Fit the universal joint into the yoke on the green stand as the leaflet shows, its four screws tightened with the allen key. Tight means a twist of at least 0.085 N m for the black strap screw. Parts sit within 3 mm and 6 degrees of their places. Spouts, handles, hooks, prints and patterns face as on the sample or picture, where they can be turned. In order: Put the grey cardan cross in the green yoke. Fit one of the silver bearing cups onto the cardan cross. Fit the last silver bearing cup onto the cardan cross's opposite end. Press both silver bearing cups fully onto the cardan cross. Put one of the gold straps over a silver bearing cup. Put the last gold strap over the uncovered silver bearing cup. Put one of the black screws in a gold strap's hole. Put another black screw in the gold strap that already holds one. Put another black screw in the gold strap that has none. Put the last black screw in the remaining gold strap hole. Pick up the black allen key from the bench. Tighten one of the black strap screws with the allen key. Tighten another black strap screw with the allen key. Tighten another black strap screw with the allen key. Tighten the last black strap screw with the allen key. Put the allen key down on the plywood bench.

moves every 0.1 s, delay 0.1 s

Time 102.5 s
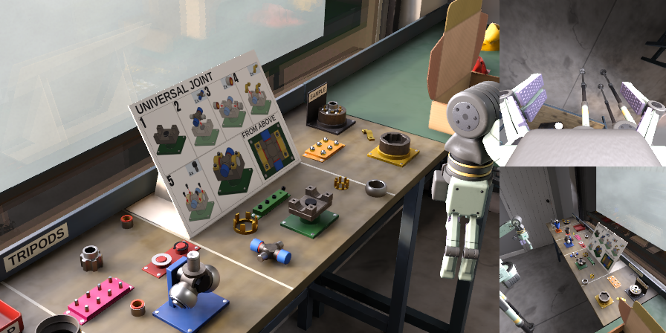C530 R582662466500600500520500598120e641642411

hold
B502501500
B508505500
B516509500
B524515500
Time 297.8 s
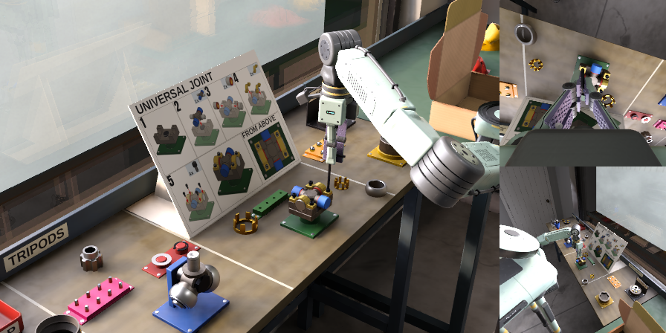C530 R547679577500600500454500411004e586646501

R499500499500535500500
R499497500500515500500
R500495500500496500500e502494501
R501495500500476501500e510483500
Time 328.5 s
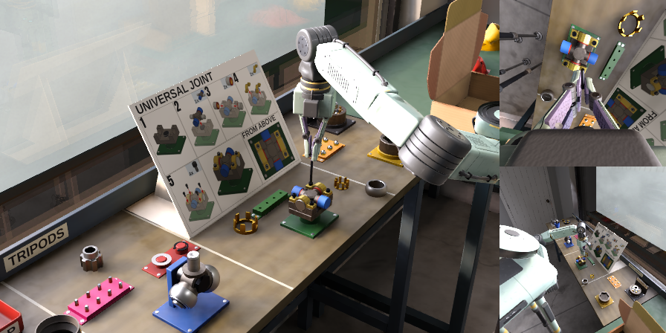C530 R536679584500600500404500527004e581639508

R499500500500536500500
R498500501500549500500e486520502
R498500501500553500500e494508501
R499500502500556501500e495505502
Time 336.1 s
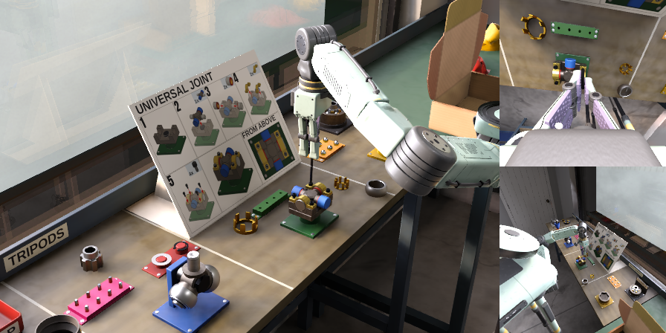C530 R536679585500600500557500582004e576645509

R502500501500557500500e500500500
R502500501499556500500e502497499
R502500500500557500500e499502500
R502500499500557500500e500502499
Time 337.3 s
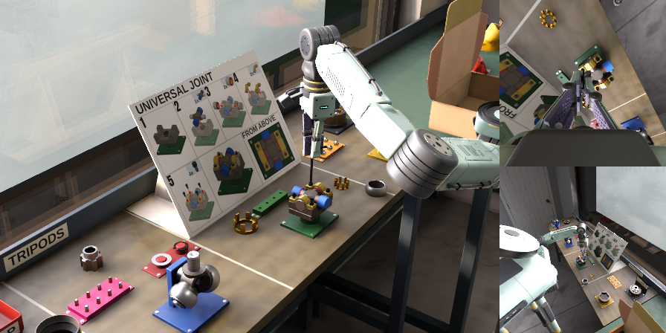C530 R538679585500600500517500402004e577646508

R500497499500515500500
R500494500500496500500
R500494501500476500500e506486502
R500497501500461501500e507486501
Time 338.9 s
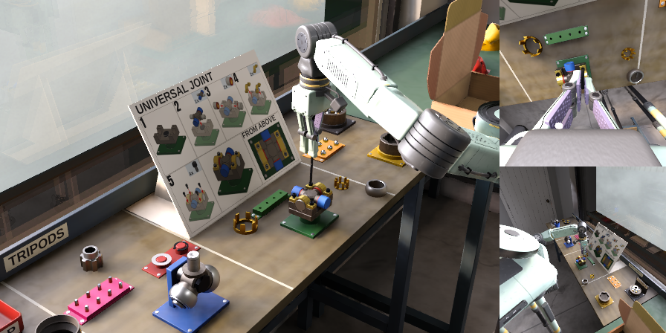C530 R536678585500600500568500573004e581637510

R499500498500441500500e502498499
R500500498500442500500e501500499
R501500498500441500500e503498499
R500500498500441500500e502500498
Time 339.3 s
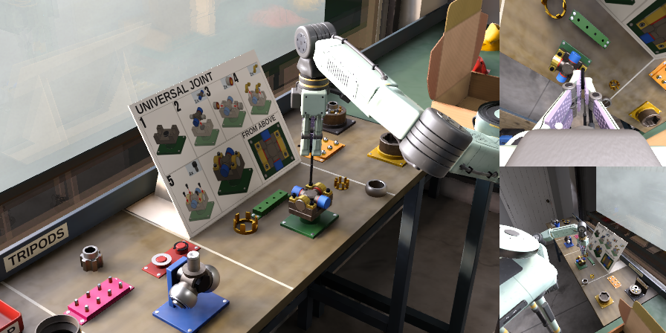C530 R536678585500600500494500600004e581636509

R501500498500441500500e502500498
R501500499500445500500e503498498
R501500499500456500500e503498499
R501500499500469500500
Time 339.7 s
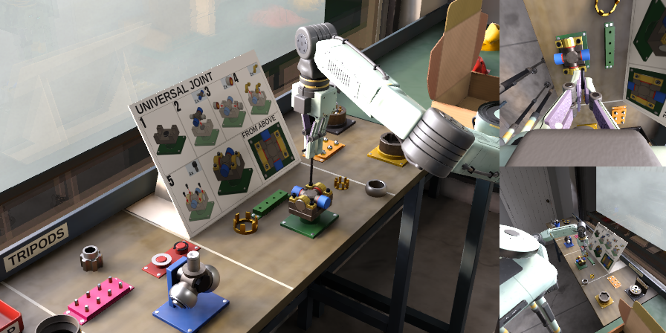C530 R536678584500600500424500565004e582636509

R500503500500484500500
R500505500
R500504500
hold
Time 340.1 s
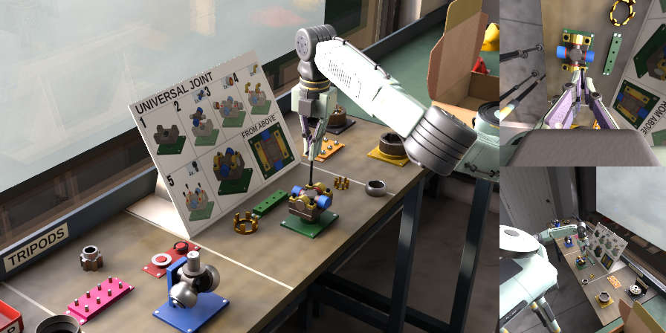C530 R536679584500600500412500548004e583635509

R500501500
hold
R500500500500502501500
R499500500500513500500
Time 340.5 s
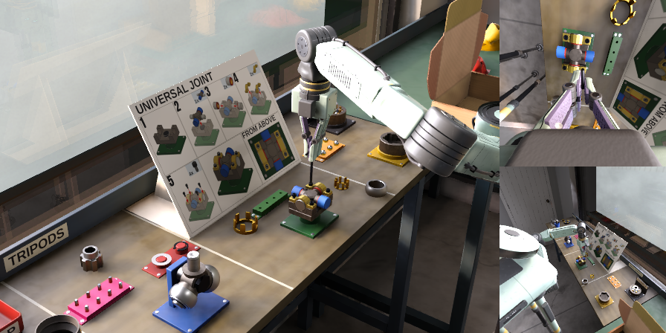C530 R536679584500600500413500549004e583635509

R499500500500527500500
R499500501500537500500
R499500501500541501500
R499500501500544500500
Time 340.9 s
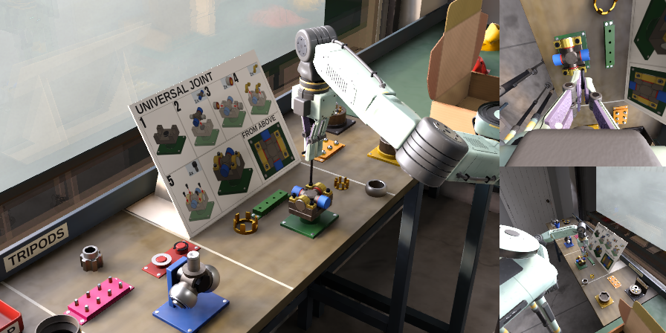C530 R536679584500600500437500578004e580640508

R499500501500542500500e489516502
R499500501499534500500e497503501
R500500500499523500500e503492501
R500500500499516500500
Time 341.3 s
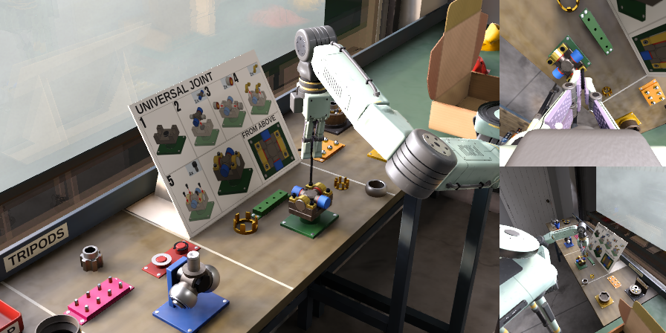C530 R536679585500600500483500599004e576646509

R500500500499511500500
R500500500499507500500
hold
hold
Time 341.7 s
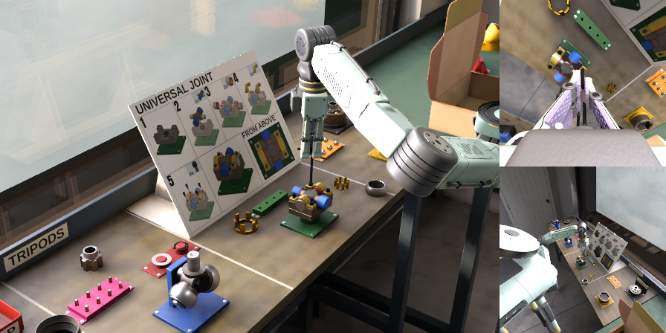C530 R536679585500600500494500600004e577645509

R500499499500494500500e504494499
R500498499500488500500
R500493499499490500500
R499490498499494500500
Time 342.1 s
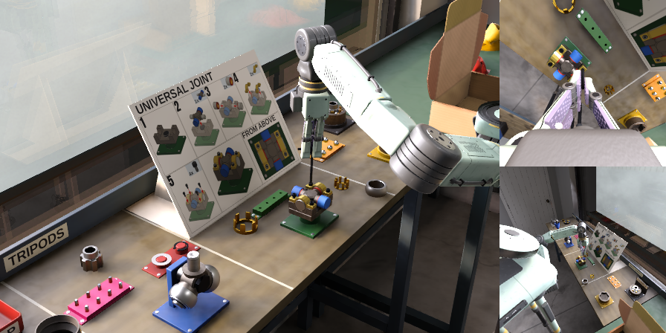C530 R536679584500600501484499599004e578644508

R494492492500491500500
R488496484500485500500
R483499476500481500500
R480500473500480501500e511497492
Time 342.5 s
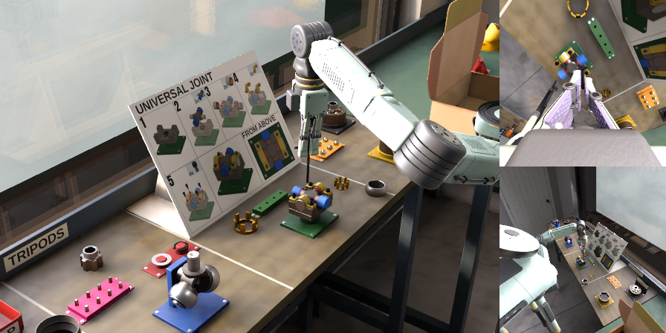C530 R533676580500600500469500595004e579641508

R482501474500480501500e511496493
R486500480500480500500e509495495
R492500489500478500500e507493498
R498500496500476500500
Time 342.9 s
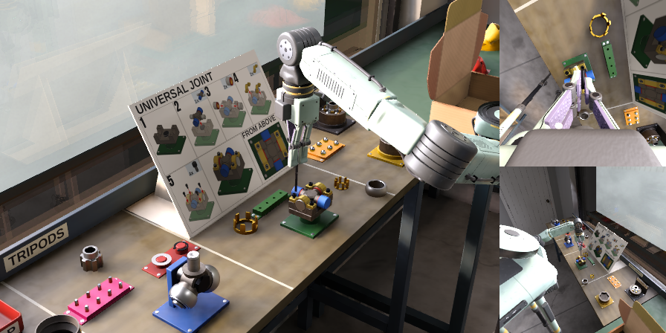C530 R526676571500600500443500582004e583640506

R500500499499481501500
R501500500500487500500
R500501500500493500500
R500501500
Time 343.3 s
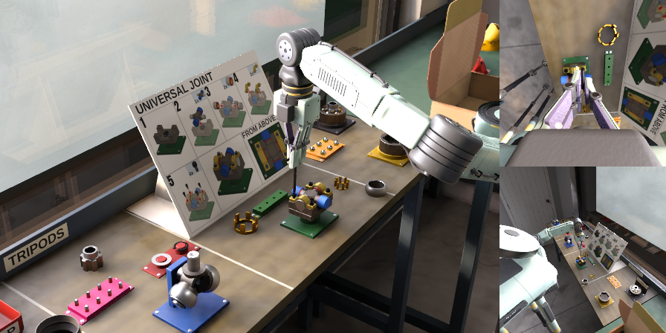C530 R526676570500600500425500566004e585637506

R500501500
R500501500
R500501500
hold
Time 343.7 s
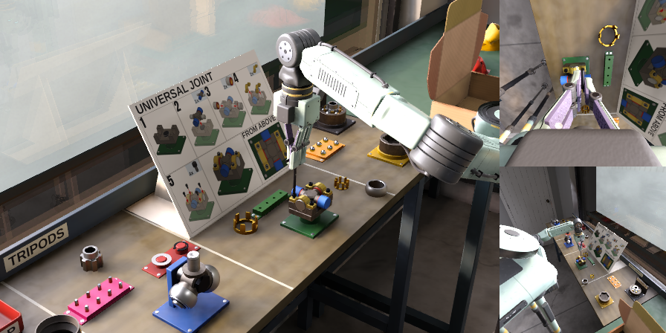C530 R526677570500600500424500565004e585637506

hold
R500503500
R500505500
R500505500
R500502500
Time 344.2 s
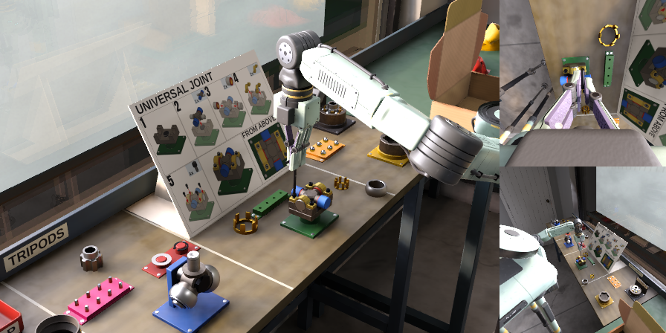C530 R526678570500600500424500565004e585638505

hold
hold
R500500500500517500500
R499500501500535500500e493512499
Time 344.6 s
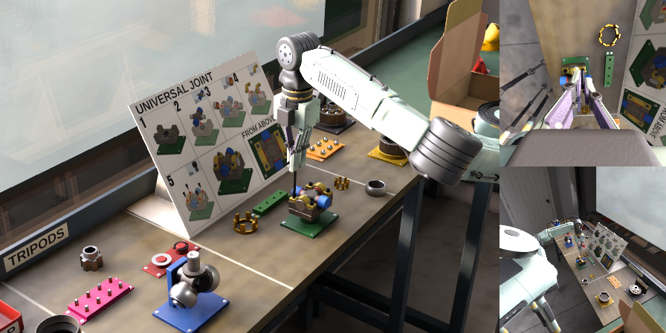C530 R526678570500600500425500566004e585638505

R499500501500547500500
R499500501500551500500
R500500502499553500500e493509501
R500501502499553500500e498499502
